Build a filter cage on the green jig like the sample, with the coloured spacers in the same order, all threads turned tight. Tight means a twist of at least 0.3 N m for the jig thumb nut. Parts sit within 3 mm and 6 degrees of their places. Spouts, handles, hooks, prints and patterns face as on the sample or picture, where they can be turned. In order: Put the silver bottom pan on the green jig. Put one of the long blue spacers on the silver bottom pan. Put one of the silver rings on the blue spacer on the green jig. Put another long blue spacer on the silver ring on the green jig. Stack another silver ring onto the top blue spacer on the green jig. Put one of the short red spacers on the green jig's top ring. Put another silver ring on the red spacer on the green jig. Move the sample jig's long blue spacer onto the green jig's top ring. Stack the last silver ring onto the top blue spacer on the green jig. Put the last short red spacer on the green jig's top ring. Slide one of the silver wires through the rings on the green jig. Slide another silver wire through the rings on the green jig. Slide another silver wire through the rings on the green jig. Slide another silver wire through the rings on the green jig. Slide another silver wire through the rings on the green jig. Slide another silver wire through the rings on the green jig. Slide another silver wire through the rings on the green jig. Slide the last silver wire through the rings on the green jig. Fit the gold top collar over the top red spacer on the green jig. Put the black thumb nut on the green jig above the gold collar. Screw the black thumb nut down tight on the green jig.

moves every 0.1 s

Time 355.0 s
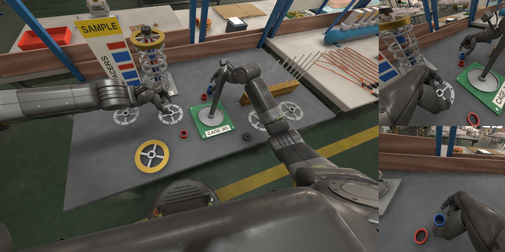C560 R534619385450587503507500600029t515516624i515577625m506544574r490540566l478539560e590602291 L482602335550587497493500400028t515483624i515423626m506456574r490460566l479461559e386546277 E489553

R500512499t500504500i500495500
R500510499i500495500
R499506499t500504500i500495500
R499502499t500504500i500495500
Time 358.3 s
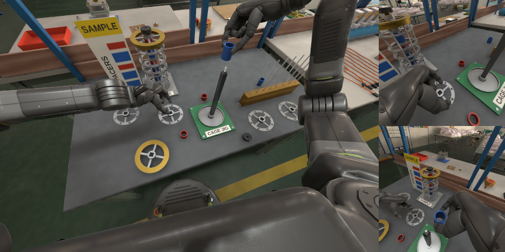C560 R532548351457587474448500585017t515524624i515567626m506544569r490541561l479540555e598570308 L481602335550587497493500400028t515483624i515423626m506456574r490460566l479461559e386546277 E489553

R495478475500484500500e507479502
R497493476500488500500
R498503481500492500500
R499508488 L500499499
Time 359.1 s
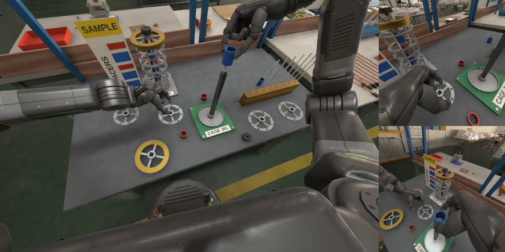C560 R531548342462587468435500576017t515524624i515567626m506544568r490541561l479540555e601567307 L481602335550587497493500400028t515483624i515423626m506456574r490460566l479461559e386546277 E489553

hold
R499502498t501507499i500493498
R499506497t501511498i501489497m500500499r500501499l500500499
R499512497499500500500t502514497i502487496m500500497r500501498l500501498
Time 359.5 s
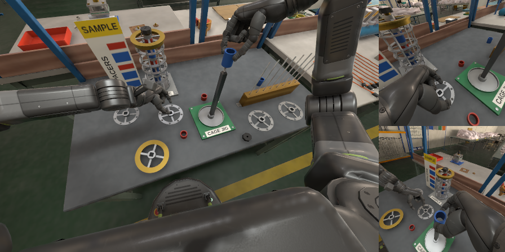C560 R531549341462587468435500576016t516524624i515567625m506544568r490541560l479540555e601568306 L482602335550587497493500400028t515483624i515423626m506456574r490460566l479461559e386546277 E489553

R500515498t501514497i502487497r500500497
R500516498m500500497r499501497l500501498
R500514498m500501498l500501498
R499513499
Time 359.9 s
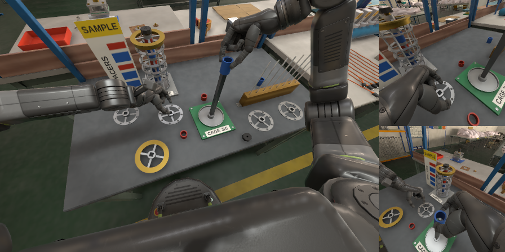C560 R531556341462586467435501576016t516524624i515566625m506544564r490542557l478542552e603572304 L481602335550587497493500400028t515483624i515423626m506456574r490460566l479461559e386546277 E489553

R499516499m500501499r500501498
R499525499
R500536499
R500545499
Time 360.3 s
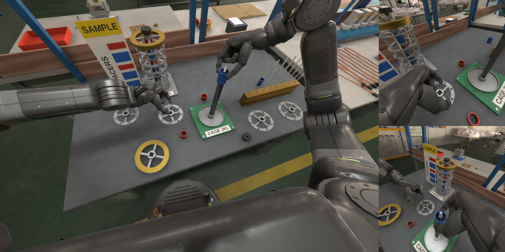C560 R531567341462586467435501576016t516524624i515566625m506545563r490543556l478542552e605577300 L481602335550587497493500400028t515483624i515423626m506456574r490460566l479461559e386546277 E489553

R500549499
R500550499
R500551498
R499551498
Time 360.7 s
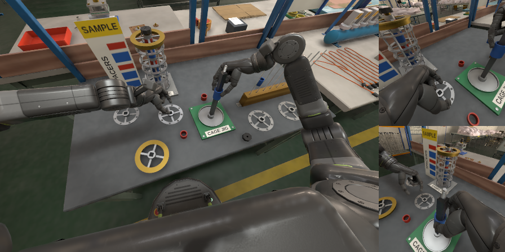C560 R531588341462586467435501576016t516524624i515566625m506545563r490543556l478542551e608587291 L481602335550587497493500400028t515483624i515423626m506456574r490460566l479461559e386546277 E489553

R499550499
R499550499
R499549499
R499542499
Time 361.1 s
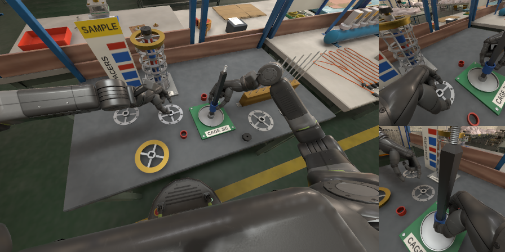C560 R530608341462586466435501576016t516524624i515566625m506545563r490543556l478542551e608594282 L481602335550587497493500400028t515483624i515423626m506456574r490460566l479461559e385546277 E489553

R500532499
R500519499
R500509499
R500502499
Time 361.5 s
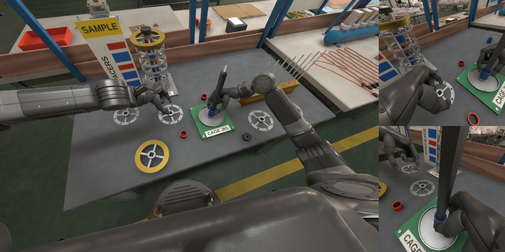C560 R530615341462586467435501576016t516524624i515566625m506545563r490543556l478542551e608597279 L481602335550587497493500400028t515483624i515423626m506456574r490460566l479461559e386546277 E489553

Rt499513497m500500499l500500499
hold
hold
R499499500t500507499i501493499 L495498498
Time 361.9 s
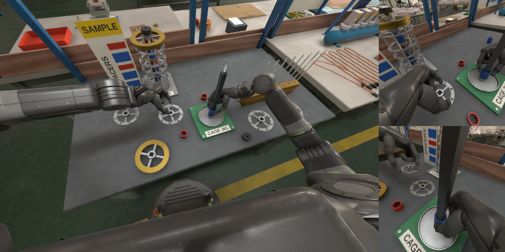C560 R530615341462586467435501576016t515524624i515566625m506545562r490543555l478542551e608597279 L481602335550587497493500400028t515483624i515423626m506456574r490460566l479461559e386546277 E489553

Rt501500500i500499500m500500501l500500501 L489495497
R499498499t501499500i500501500 L479491495
Rt501498500i500502500 L469488494
R499497498t500498500i500502500 L461486492e477487468
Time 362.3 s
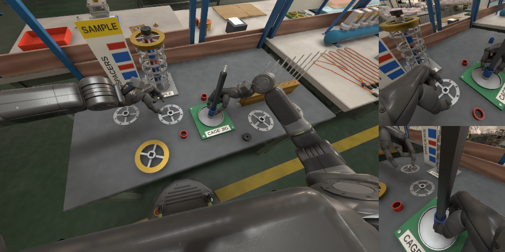C560 R530615341462586467435501576020t516522624i515569626m506545563r490543556l477542551e608597279 L472599333550587497493500400028t515483624i515423626m506456574r490460566l479461559e381544271 E489553

R500497499t500498500i500503500 L456485490e475486462
R500496499t500493500i500508500m500499504r500499504l500500501 L453483490e478487460
R501495500t499495500m500499507l501497503 L453483490e479491458
R504489503t499497500m500498508r500498507l501499503 L457484491e482494460
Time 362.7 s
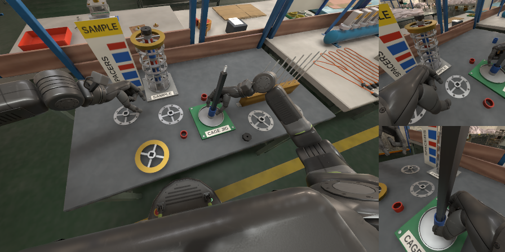C560 R531613342462586467435501576028t516517624i515576626m506544568r490542559l478540553e608597280 L454593330550586497493500400028t515483624i515423626m506456574r490460566l479461559e372540256 E489553

R508483506m500500506r500499504l501498505 L464487492e486498466
R514476512m500500504r500500504 L474490495e492499478
R518471515r500500502l501499504 L483494496
R518464514r500500502 L492497498
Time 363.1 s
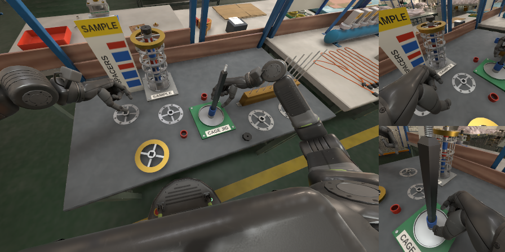C560 R536604346462586467435501576028t515517624i515577626m506544573r490541564l479539558e609593283 L445589328550586497493500400028t515483624i515423626m506456574r490460566l479461559e368539246 E489553

R514454511m500500501r500500502
R508446506r500500502l500500501
R503440502r500499501
R501438499r500499501
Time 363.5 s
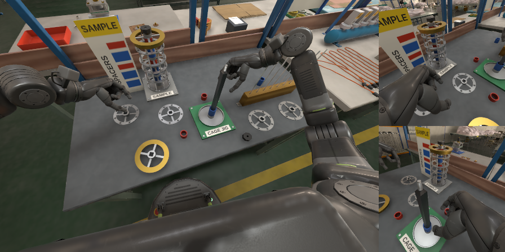C560 R539582349462587467435501576028t515517624i515577626m506543574r490540566l479539559e609584291 L445589328550587497493500400028t515483624i515423626m506456574r490460566l479461559e368539245 E489553

R500438498
R500438499
R499438499
R500444499
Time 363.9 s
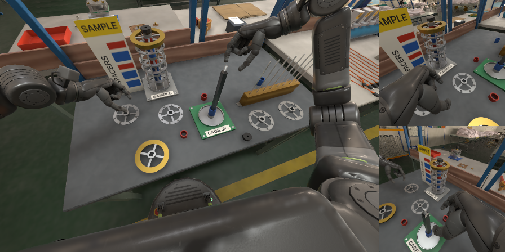C560 R539559349462586467435501576028t515517624i515577626m506543574r490540566l478539559e606573301 L445589328550587497493500400028t515483624i515423626m506456574r490460566l479461559e368539245 E489553

R500451498
R500464499
R500476499e497483506
R500489499e501490501
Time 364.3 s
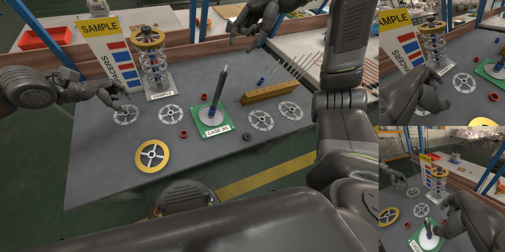C560 R539546349462587467435501576028t515517624i515577626m506543574r490540566l478539559e603565306 L445589328550587497493500400028t515483624i515423626m506456574r490460566l479461559e368539245 E489553

hold
hold
hold
hold
B500498501
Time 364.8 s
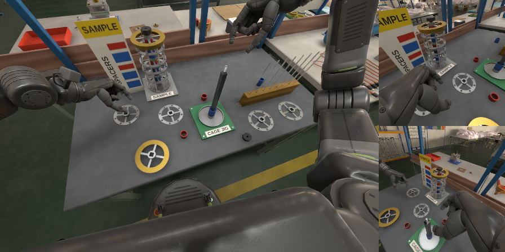C560 R539546349462586467435501576028t515517624i515577626m506544574r490540566l478539559e604564306 L445589328550587497493500400028t515483624i515423626m506456574r490460566l479461559e368539245 E489553

B500491502
B499480505
B499470507
B499460509
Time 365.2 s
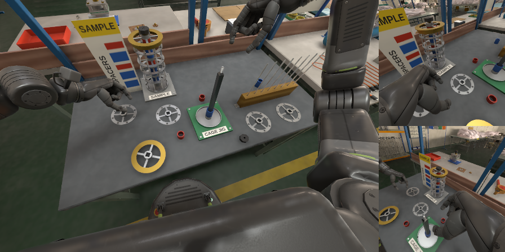C560 R539546349463587467435501576028t515517624i515577626m506544574r490540566l479539559e607564307 L445590328550586497493500400028t515483624i515423626m506456574r490460566l479461559e371539246 E489553

B499452511
B499446513
B499441515
B499438515
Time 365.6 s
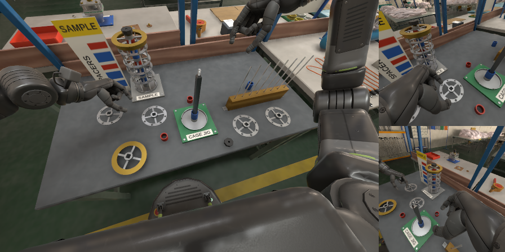C560 R539546349462586467435501576028t515517624i515577626m506544574r490540566l479539559e604564306 L445589328550587497493500400028t515483624i515423626m506456574r490460566l479461559e368539245 E489553

B499435516
B499435515
B499437515
R500498499 B499439515
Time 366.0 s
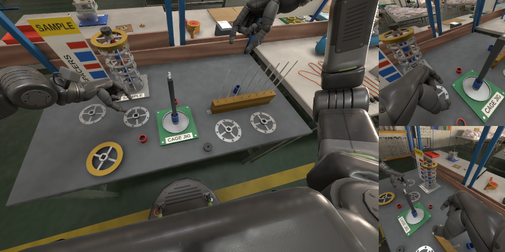C560 R539546349462586467435501576028t515517624i515577626m506544574r490540566l478539559e603564306 L445589328550587497493500400028t515483624i515423626m506456574r490460566l479461559e367539245 E489553

B499445514
B499451512
B499459509
B499467508
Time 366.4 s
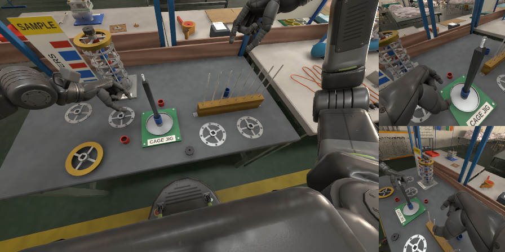C560 R539546349462586467435501576028t515517624i515577626m506544574r490540566l478539559e603564306 L444589328550587497493500400028t515483624i515423626m506456574r490460566l479461559e367539245 E489553

B499477506
B500487503
hold
hold
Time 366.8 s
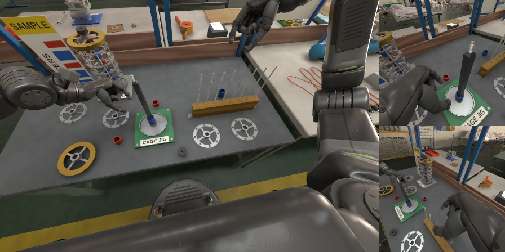C560 R538546349462586467435501576028t515517624i515577626m506544574r490540566l478539559e602564306 L444589328550587497493500400028t515483624i515423626m506456574r490460566l479461559e367539245 E489553

hold
hold
hold
hold
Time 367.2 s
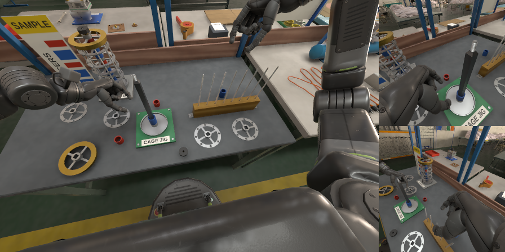C560 R539546349462586467435501576028t515517624i515577626m506544574r490540566l478539559e604564306 L445589328550587497493500400028t515483624i515423626m506456574r490460566l479461559e368539245 E489553

hold
hold
L494501500500499500500t499503500i500498500
L487503501500497500500t499506500i500495500
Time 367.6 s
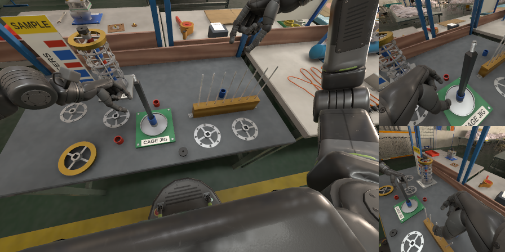C560 R539546349462586467435501576028t515517624i515577626m506544574r490540566l478539559e604564306 L444590328550587497493500400029t515483624i515423626m506456574r490460566l479461559e368539245 E489553

L475508504500493500500
L464512506500491500500t500503500
L453516508500488500500
L447518509500486500500
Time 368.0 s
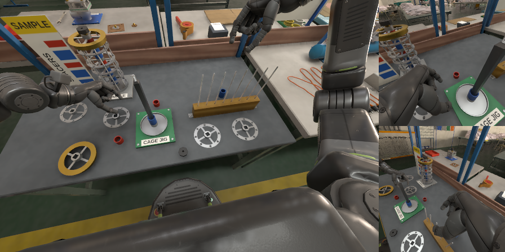C560 R539546349462586467435501576028t515517624i515577626m506544574r490540566l479539559e604564306 L431594331550586502505500400036t515488624i515418626m506456574r490460566l479461559e366542239 E489553

L444519510500485500500
L443519511500485500500e498505488
L443519511500485501500e498504489
L444519510501485501500e499502494
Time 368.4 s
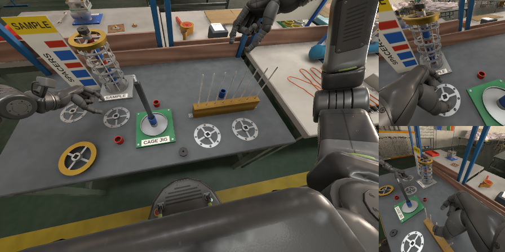C560 R539546349462586467435501576028t515517624i515577626m506544574r490540566l478539559e604564306 L409602336549586512525500403036t515488624i515418626m506456574r490460566l479461559e365545234 E489553

L444519510500485500500
L444517511500485500500
L444519510500485500500
L445519510501485501500
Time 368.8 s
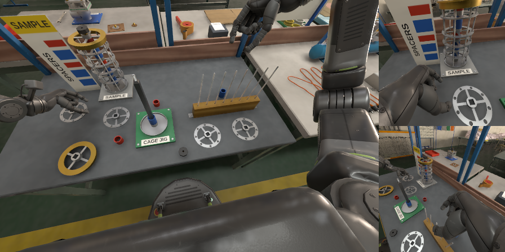C560 R539546349462586467435501576028t515517624i515577626m506544574r490540566l478539559e604564306 L387610340546586522544499410036t515488624i515418626m506456574r490460566l479461559e365546233 E489553

L445519510500485501500
L446518511500485501500
L450516510500486500500
L456514508500488500500e503505515
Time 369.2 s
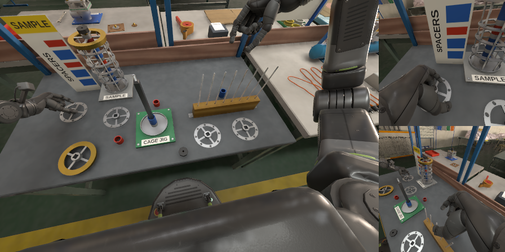C560 R539546349462586467435501576028t515517624i515577626m506544574r490540566l478539559e604564306 L365618345540586530561499420036t515488624i515418626m506456574r490460566l479461559e366549237 E489553

L468509506500492501500e503502513
L480506503500495501500
L491501502501497501500
L497500500
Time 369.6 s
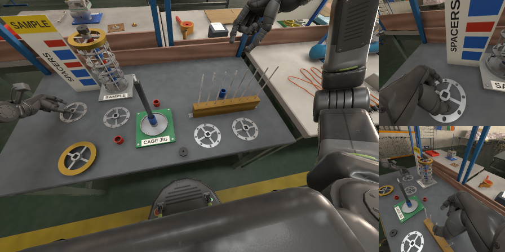C560 R539546349462586467435501576028t515517624i515577626m506544574r490540566l478539559e604564306 L356621347538586533567500426036t515488624i515418626m506456574r490460566l479461559e366550241 E489553

hold
hold
hold
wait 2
L502498499
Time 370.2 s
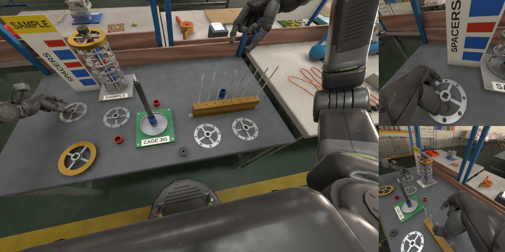C560 R539546349462586467435501576028t515517624i515577626m506544574r490540566l479539559e604564306 L356621347537586534567500426036t515488624i515418626m506456574r490460566l479461559e366550241 E489553

hold
hold
hold
L501504500t500494500i500505500
L500510500
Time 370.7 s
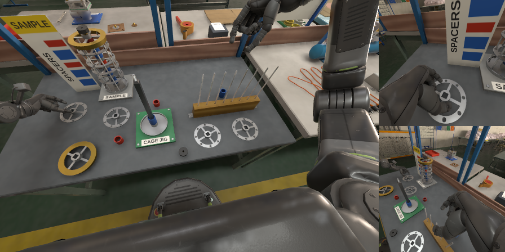C560 R539546349462586467435501576028t515517624i515577626m506544574r490540566l478539559e604564306 L356621347537586534567500426035t515487624i515419626m506456574r490460566l479461559e367550241 E489553

L500515500i500505500
L500514500500500500500t500496500i500506500
L501512499t500497500i500506500
L501509499t500497500i500506500
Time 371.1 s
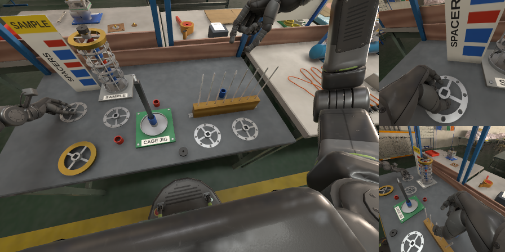C560 R539546349462586467435501576028t515517624i515577626m506544574r490540566l478539559e604564306 L356627347537587534567500426025t515481624i515426626m506456574r490460566l479461559e367552243 E489553

L501505499t500497500i500506500
L501502500t500496500i500506500
Lt500496500i500506500
L501500499t500501500i500507500
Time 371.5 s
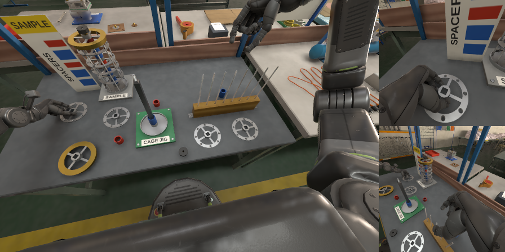C560 R539546349462586467435501576028t515517624i515577626m506544574r490540566l479539559e604564306 L356629347537586534567500426020t515479624i515432626m506456574r490460566l479461559e367553244 E489553

Lt500499500i500503499
Lt500492498i501510497m500500499r500500499
Lt501482496i502515495m500500497r500500497l500500497
Lt501478495i503519494
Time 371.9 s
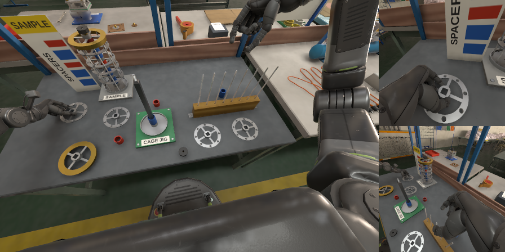C560 R539546349462586467435501576028t515517624i515577626m506544574r490540566l478539559e604564306 L356629347537586534567500426017t515478624i515435625m506456572r490460564l479460558e367553244 E489553

Lm500500497r500500497
Lt501479495i503519494m500500497r500500497l501499498
Lt501480495m500500497l501499498
L500498500m500500497r500500497l501499498
L500494500m500500497r500500497l500500498
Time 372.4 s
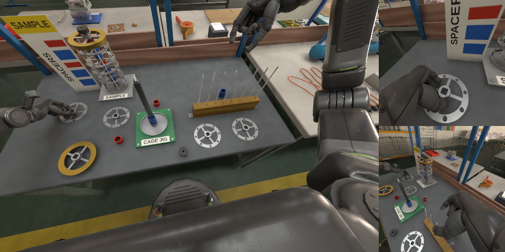C560 R539546349462586467435501576028t515517624i515577626m506544574r490540566l479539559e604564306 L356629347537587534567500426017t516477624i515435625m507456568r490460561l479459555e367553244 E489553

L501487500t501482496i503516495m500500497l500500498
L502477499t501484497i503514496m500500497r500499497l500500498
L506468499500502500500t502482496i503516495m500500497l500499498
L511461498500503500500t502480495i503519494e497484488
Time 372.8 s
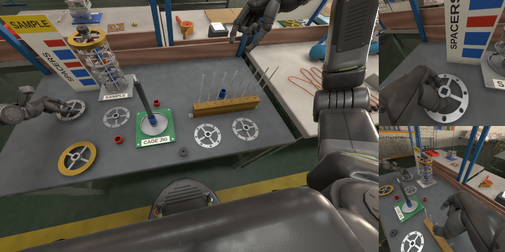C560 R539546348462586467435501576028t515517624i515577626m506544574r490540566l478539559e604564306 L357623347537587533567500426017t515477624i516435625m507456565r490459557l479459552e367550241 E489553

L521457497500506500500t502479494m500499498r499499499
L529456496500508500500
L536456495500511500500r500499499
L539455495500512500500
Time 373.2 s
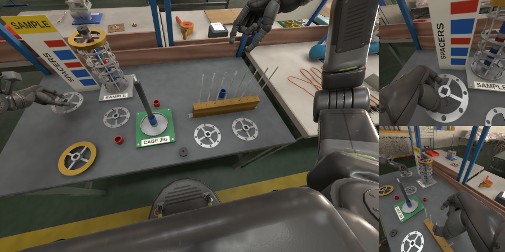C560 R539546349462586467435501576028t515517624i515577626m506544574r490540566l478539559e604564306 L367607346540587529559500419017t515476624i516434626m507455563r490459557l478459551e365545235 E489553

L541456495500512500500
L541455495500512499500t503481495i502520493r499498499
L541456494500512499500
L541456493500513500500
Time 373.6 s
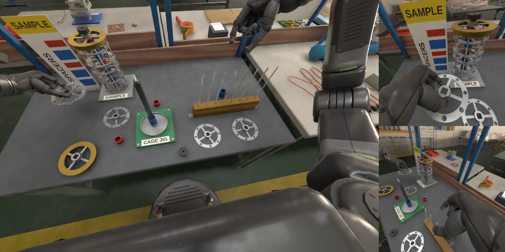C560 R539546349462586467435501576028t515517624i515577626m506544574r490540566l478539559e604564306 L382590344545587522545500411017t516476624i515435626m507455563r490457556l478458551e365543232 E489553

L541457492500513500500e500489499
L542458490500513500500e501489502
L543459488500513499500e500489501
L543459487500513499500e502490503
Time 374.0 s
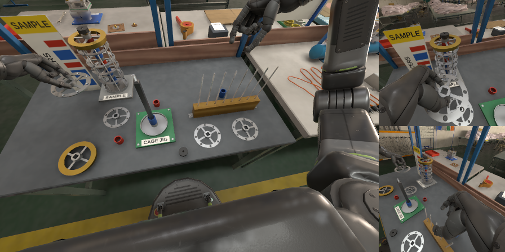C560 R539546349462586467435501576028t515517624i515577626m506544574r490540566l478539559e604564306 L399574340548587514529500404017t516476624i515435625m507455563r489457556l478458551e365539232 E489553

L543459486500513500500e502489506
L543459486500513500500e503488508
L543461487500513500500e504487512
L543461488500514499500e505485514
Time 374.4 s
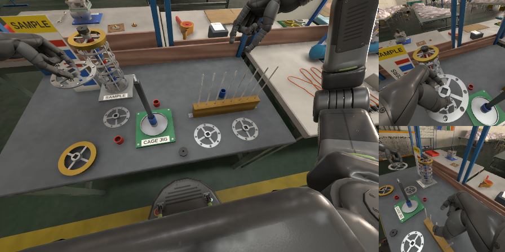C560 R539546349462586467435501576028t515517624i515577626m506544574r490540566l479539559e604564306 L413561335549587507514500401017t516476624i515435625m507455563r489457556l478458551e366534235 E489553

L545464491500515500500
L548467495500516500500
L550472499500517500500t501480494
L552475503500518499500
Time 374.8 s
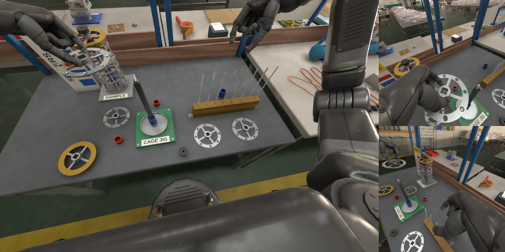C560 R539546349462586467435501576028t515517624i515577626m506544574r490540566l478539559e604564306 L434546332549587495490500400017t516476624i515435625m507455563r489457556l478458551e370528244 E489553

L551481504500518499500e517486536
L547489502500519500500e517489533
L540501498500519500500e515496529
L533513495500520499500e511505524
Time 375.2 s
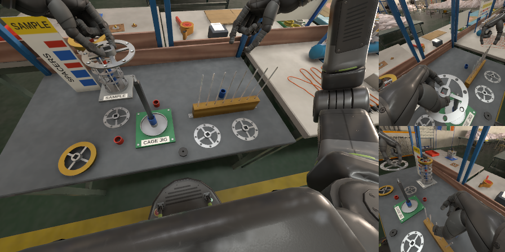C560 R539546349462586467435501576028t515517624i515577626m506544574r490540566l478539559e603564306 L452543332546587482465500406017t516476624i515435625m507455563r489457556l478458551e376523258 E489553

L525521493500518499500
L518522493500516499500
L513519494500512500500
L507513496500507500500
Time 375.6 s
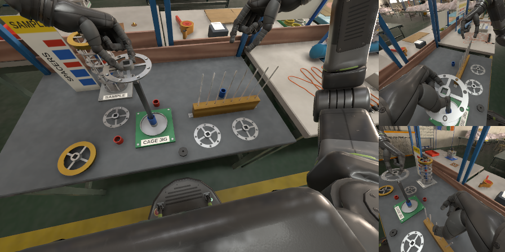C560 R539546348462586467435501576028t515517624i515577626m506544574r490540566l478539559e604563306 L460551330542586472446500416017t516476624i515435625m507455563r489457556l478458551e378527264 E489553

L503506497
hold
hold
hold
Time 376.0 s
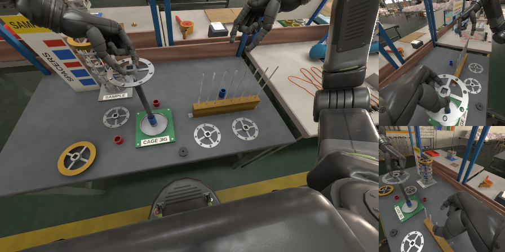C560 R539546348462586467435501576028t515517624i515577626m506544574r490540566l478539559e604563306 L461553329541586471443500418017t516476624i515435625m507455563r489457556l478458551e378528264 E489553

L500498499
hold
L499498498
hold
hold
